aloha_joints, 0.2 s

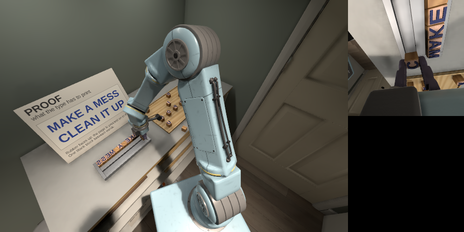R joints -4 29 29 125 -35 38 -78, 417 183 63, -1 0 -100, 87 50 -1, 25. Torso joints 460. Head -18 49. Camera 14 160 645, 63 -21 -75, -31 -95 0
[-0.062, 0.502, 0.513, 2.183, -0.607, 0.656, -1.360, 0.34, 0.460, -0.320, 0.851]

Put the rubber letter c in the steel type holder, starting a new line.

[-0.086, 0.525, 0.486, 2.194, -0.628, 0.613, -1.322, 0.00, 0.460, -0.319, 0.851]
